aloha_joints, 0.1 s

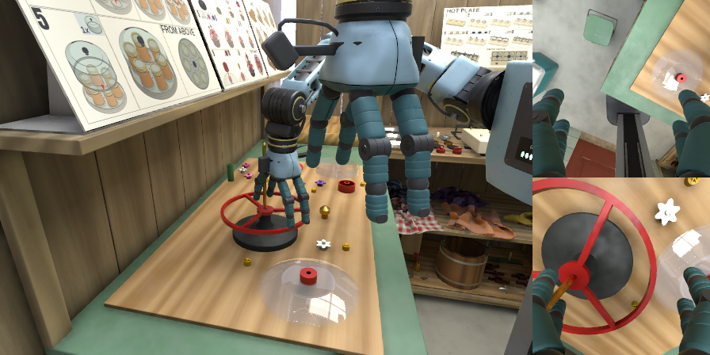R joints -48 137 33 101 -66 63 111, 488 -277 109, 2 -4 -100, -29 95 -5, 112, tips 18 -70 128, 19 70 128, -19 70 129, -19 -70 129. L joints 124 17 -105 68 -59 98 -41, 516 77 316, 0 0 -100, 0 -100 0, 112, tips 19 66 131, 19 -66 131, -19 -66 131, -19 66 131. Torso joints 648. Base. Camera 672 341 427, -23 -90 -36, -97 25 -1
[2.157, 0.289, -1.834, 1.181, -1.024, 1.713, -0.713, 1.00, 0.019, 0.066, 0.131, 0.019, -0.066, 0.131, -0.019, -0.066, 0.131, -0.019, 0.066, 0.131, -0.842, 2.397, 0.581, 1.768, -1.152, 1.093, 1.939, 1.00, 0.018, -0.070, 0.128, 0.019, 0.070, 0.128, -0.019, 0.070, 0.129, -0.019, -0.070, 0.129, 0.648, 0.000, 0.000, 0.000]

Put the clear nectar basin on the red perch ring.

[2.158, 0.287, -1.834, 1.179, -1.024, 1.714, -0.714, 1.00, 0.019, 0.066, 0.131, 0.019, -0.066, 0.131, -0.019, -0.066, 0.131, -0.019, 0.066, 0.131, -0.795, 2.415, 0.634, 1.829, -1.133, 1.131, 2.004, 1.00, 0.018, -0.063, 0.131, 0.019, 0.064, 0.131, -0.019, 0.064, 0.131, -0.019, -0.063, 0.131, 0.648, 0.000, 0.000, 0.000]
